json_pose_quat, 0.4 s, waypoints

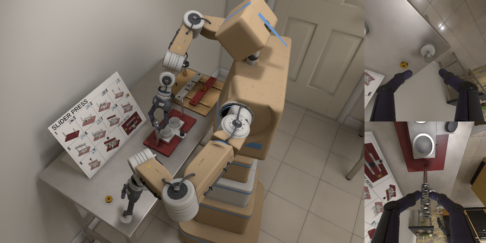R 364 122 154, 12 38 -92, -93 36 2, 14, tips 0 -15 145, 0 16 146. L 367 488 97, 37 20 -91, -49 87 0, 56, tips 0 37 146, 0 -36 147. Base. Camera 3 922 1200, 19 -62 -76, -96 -29 0
{"right": {"position": [0.364, 0.122, 0.154], "rotation": [0.161, -0.554, 0.807, 0.123], "gripper": 0.014, "thumb": [0.000, -0.015, 0.145], "index": [0.000, 0.016, 0.146]}, "left": {"position": [0.367, 0.488, 0.097], "rotation": [0.208, -0.247, 0.945, 0.054], "gripper": 0.056, "thumb": [0.000, 0.037, 0.146], "index": [0.000, -0.036, 0.147]}, "base": [0.000, 0.000, 0.000]}

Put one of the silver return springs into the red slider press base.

{"right": {"position": [0.364, 0.122, 0.101], "rotation": [0.162, -0.554, 0.807, 0.122], "gripper": 0.000, "thumb": [0.000, -0.008, 0.142], "index": [0.000, 0.004, 0.142]}, "left": {"thumb": [0.000, 0.038, 0.146]}}
